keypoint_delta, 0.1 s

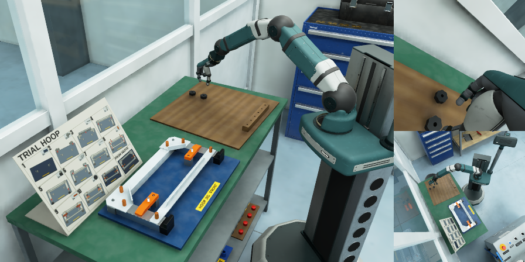R 40 815 1691, 2 100 -1, -64 2 77, 26, tips 15 18 124, 15 75 125, 6 43 74. Base. Camera 1746, 0 55 83, 100 -1 0

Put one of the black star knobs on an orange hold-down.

R505538504493500504501499498t500500500i500500500m500500500 B500500500
